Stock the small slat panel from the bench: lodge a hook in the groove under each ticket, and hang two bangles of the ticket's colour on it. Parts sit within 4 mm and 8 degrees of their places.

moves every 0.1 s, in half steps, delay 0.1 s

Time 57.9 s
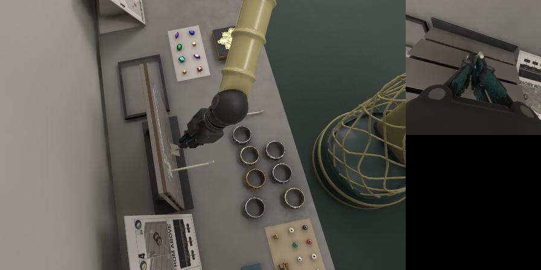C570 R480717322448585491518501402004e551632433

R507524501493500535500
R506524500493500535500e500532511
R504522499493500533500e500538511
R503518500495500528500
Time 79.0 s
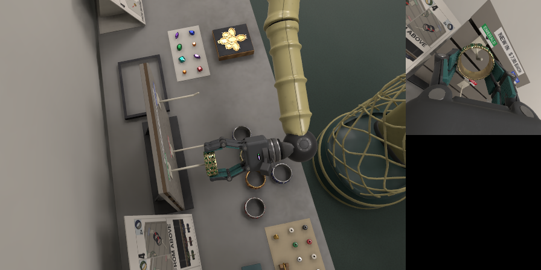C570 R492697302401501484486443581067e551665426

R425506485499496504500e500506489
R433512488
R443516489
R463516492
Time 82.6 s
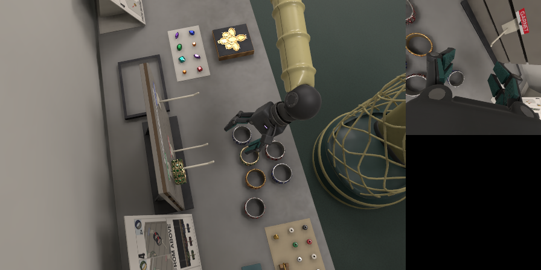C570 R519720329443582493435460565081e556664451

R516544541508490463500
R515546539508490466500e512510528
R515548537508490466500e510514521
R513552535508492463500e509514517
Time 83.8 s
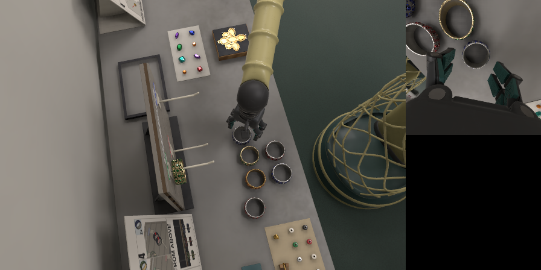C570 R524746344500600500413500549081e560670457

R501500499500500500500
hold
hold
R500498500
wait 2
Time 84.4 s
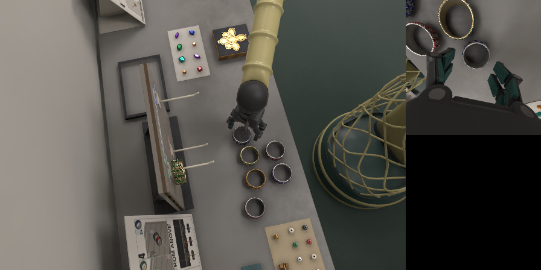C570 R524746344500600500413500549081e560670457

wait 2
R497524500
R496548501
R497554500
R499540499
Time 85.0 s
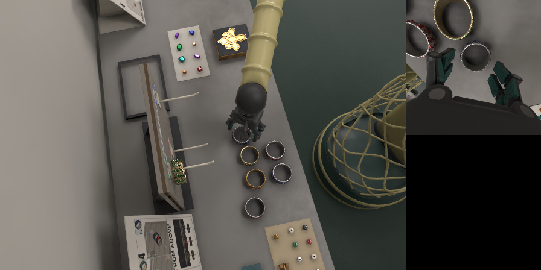C570 R524753345500600500413500549081e560672456

R501522499
R503506500
hold
R500498500499500499480
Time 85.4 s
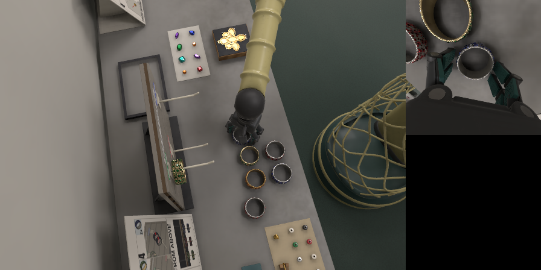C570 R524757345500600500413500549081e560673456

hold
R500500500500500500500
hold
hold
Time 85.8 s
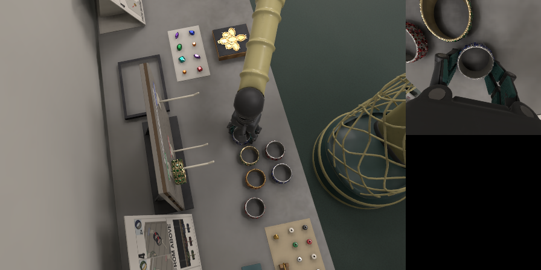C570 R524757345500600500413501549067e560673456

R501500499
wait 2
R500476500500502506500e503496511
R499452501497502511500e504486521
R496440501493504521500
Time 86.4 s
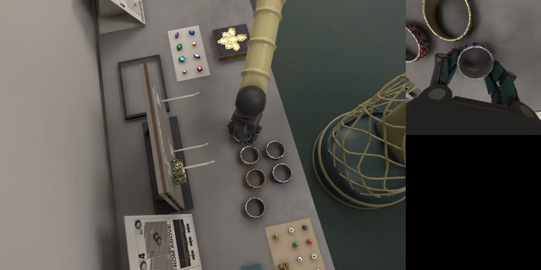C570 R523754345498600499413498550067e560673456

R494442503492506528500
R494444503492508534500
R492444503490508535500
R490444504490506535500e512488531
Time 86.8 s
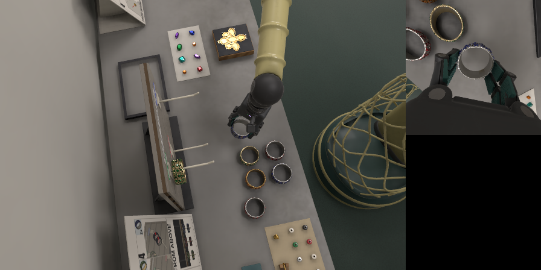C570 R522742345476597494418483554067e562668463

R489444506490506533500e513492532
R487446507490508533500
R486446509490508535500
R486446509490506535500
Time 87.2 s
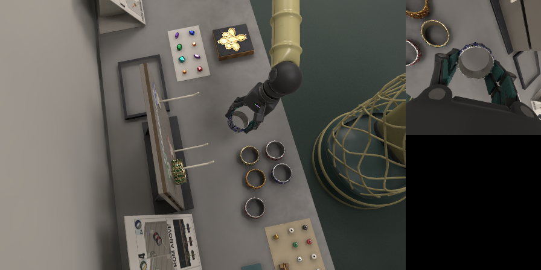C570 R519730347452587490427467560067e564665470

R486444509490506535500
R483446509492508534500
R482448510492508534500e509502514
R479450510490508535500e510508515
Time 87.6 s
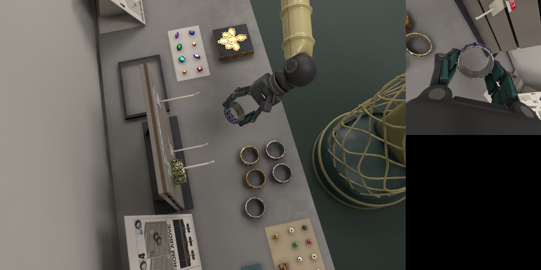C570 R516718349431571487441454566067e566663475

R479450510490506535500
R475448512490506535500
R473448510490508535500
R470452510490508535500
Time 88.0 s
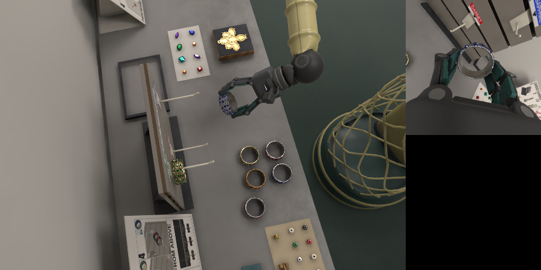C570 R510706352413548487459445573067e569664478

R468456507492508534500
R463462506492506534500
R463468503492506531500
R467478502493506524500e499516493
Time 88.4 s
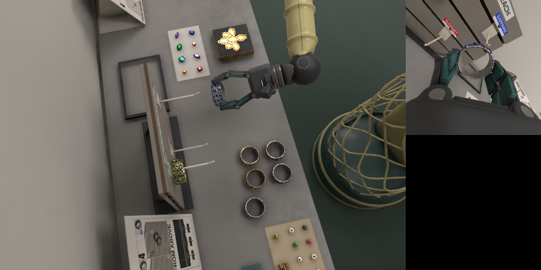C570 R502697354404525489477442578067e569665478

R475488500495504520500e500518494
R483496497497502514500
R489498497497502509500
hold
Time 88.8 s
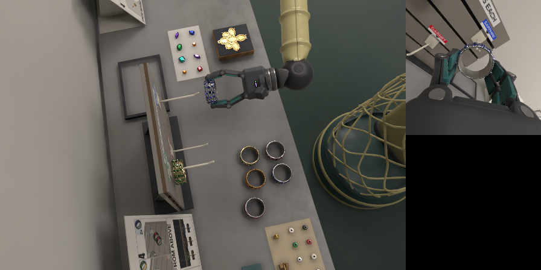C570 R498696354401515491484443580067e568667476

hold
hold
hold
hold
R472500495499494510500
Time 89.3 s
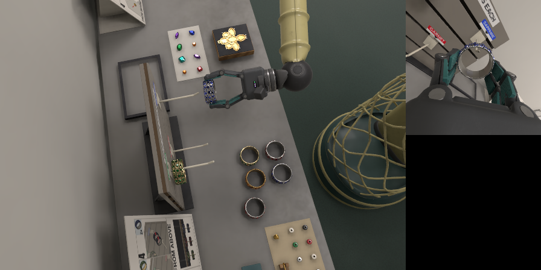C570 R498696354401514491485443581067e568668476

R442504488497488520500
R426506487496486521500
R423506487497488517500
R423506484499492510500e491510480
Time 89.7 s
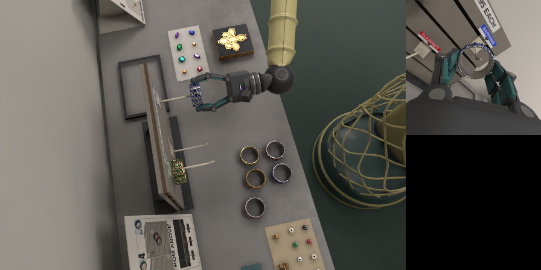C570 R483697351401501483486443581067e567669474

R426508484e488510475
R433510485
R445510488
R463512492
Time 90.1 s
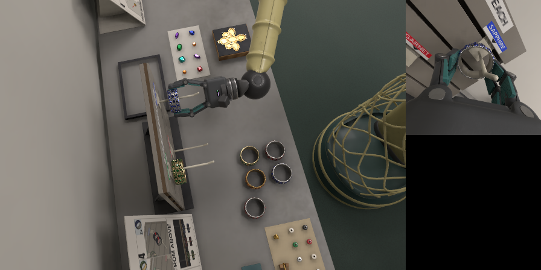C570 R470699348402499482486443581067e565670470

R482510496
R494508497
R499508499500500500514
hold
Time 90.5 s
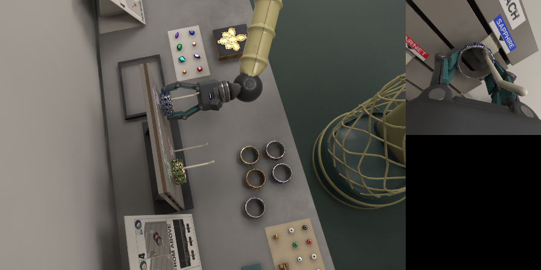C570 R466701348402499482486443581067e564671467

hold
hold
hold
hold
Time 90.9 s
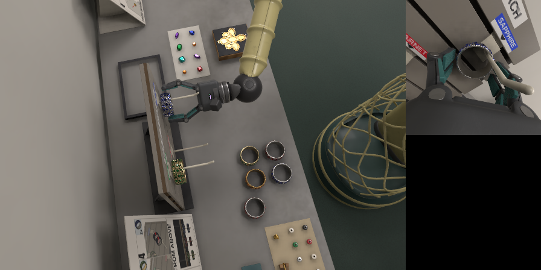C570 R466702348402499482486443581081e564672467

hold
hold
R501498499
hold
R501498499
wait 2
R531498505503506491500
R564498512504514482500
R588496516505518474500e504488516
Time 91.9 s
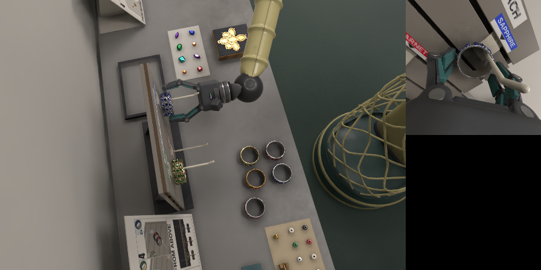C570 R468702348401501483486442580081e564671467

R596496519505520469500e504492513
R595498517504520467500
R588502510498518467500
R576508496490514468500
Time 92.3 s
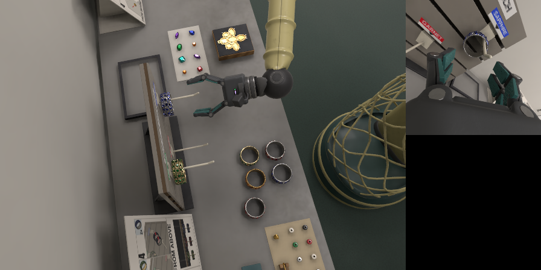C570 R488701352403522496484443581081e565668470

R566512481483512469500
R559518471480510469500
R556520465478510468500
R555522464477510469500e494524475
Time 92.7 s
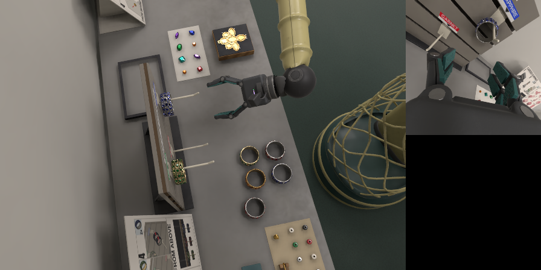C570 R502704349410543500480457588081e564669468

R555524461476512471500
R552524461477514472500
R552524458477514472500
R552526458478514473500
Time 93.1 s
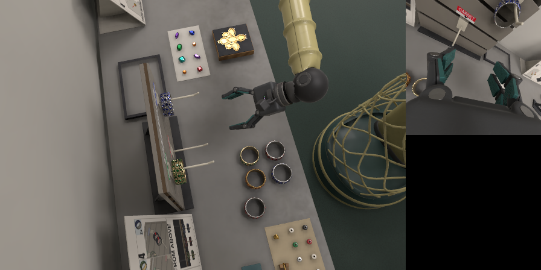C570 R514709341421562498480477595081e563674462

R552528458478516473500
R552528458478520473500e497538460
R550528457480520475500e500544458
R550532457483522475500
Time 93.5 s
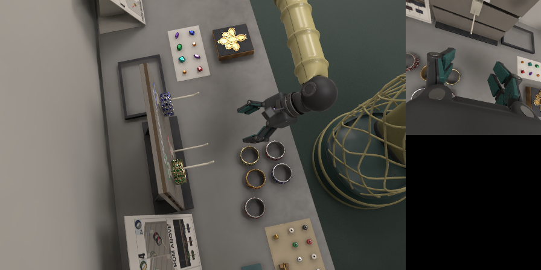C570 R525715333434575496490497599081e562681455

R550532457486524475500
R550532457486524475500
R548534457488524475500
R546536458491526475500e507546448
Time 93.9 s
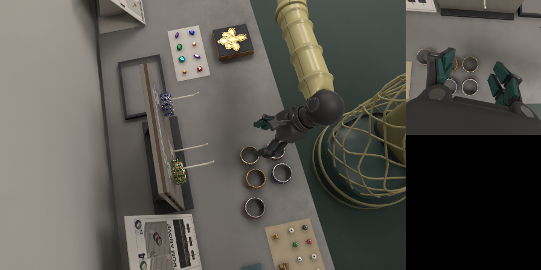C570 R536722323449586496508509599081e562689444

R546536458493526473500e507544448
R545538460493526473500e500520455
R542540463494526472500e495504459
R539542466497524472500e491492463
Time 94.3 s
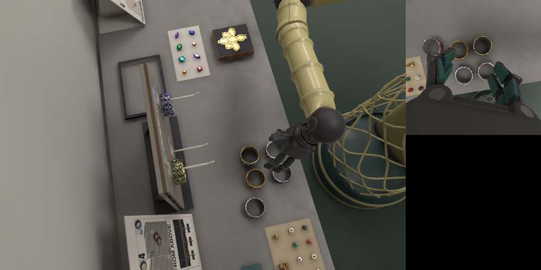C570 R546731314468595499532512594081e562697431

R538544467497524472500e495502465
R531544471497522472500
R527544476497520472500
R517536486498514479500
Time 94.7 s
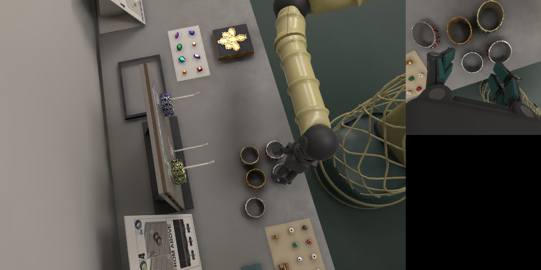C570 R554741307489599501549505587081e563700425

R510528493500508486500
R506518497498506490500
R501512499499506493500
R500508500
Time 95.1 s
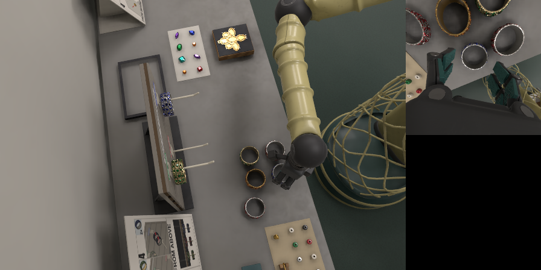C570 R556746305499600500556500583081e564703424

hold
hold
hold
hold
R504524499
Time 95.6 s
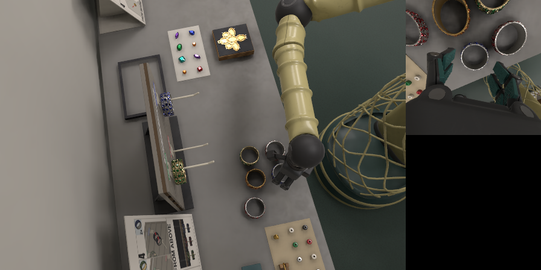C570 R556747305500600500557500582081e564704424

R506546497
R506552497e514524500
R501540499e513520501
R501524501
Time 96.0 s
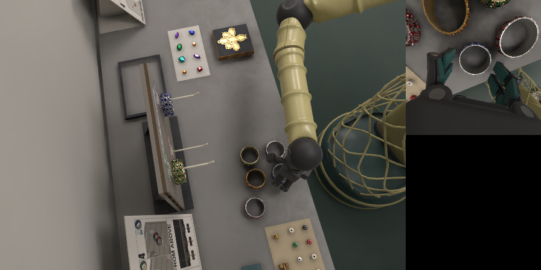C570 R556754305500600500556500583081e566707424

hold
hold
R501498499500500500480
hold
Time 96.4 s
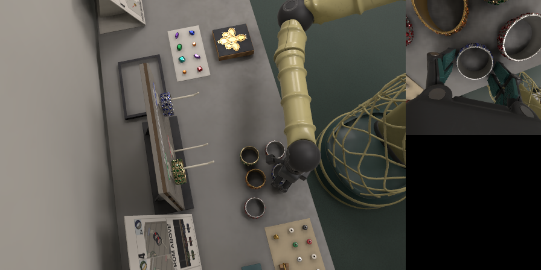C570 R556758305500600500556500583081e567708424

hold
hold
R500500500
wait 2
R497474503499500501500
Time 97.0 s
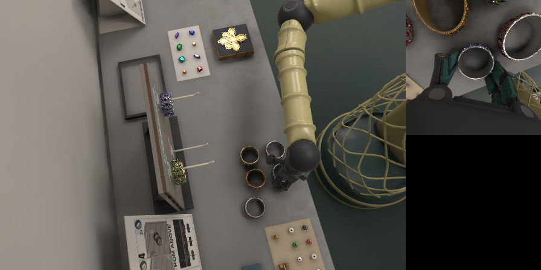C570 R556757305500600500556500583067e567708424

R493448507499498507500
R483430514499498518500
R479428521496496530500e485466527
R471428527496496535500e486464537
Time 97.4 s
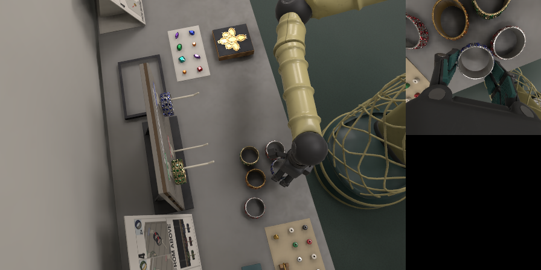C570 R553744308487599498554509583067e564701428

R466434534496496535500e488462541
R462436536495496537500e491460547
R459440539495494537500e495464548
R455442540496496538500
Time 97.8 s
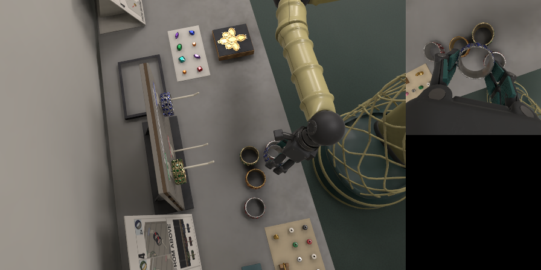C570 R545730316461592494547526585067e562693438

R455446543496496538500
R455448543495496537500
R452450543495496537500
R451452544496496538500
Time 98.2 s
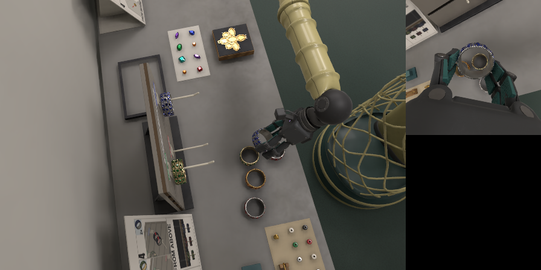C570 R537720324440580490537538585067e562688447

R448452544496494538500
R447454546495494537500e519482563
R447456546495496537500
R447458546495496537500
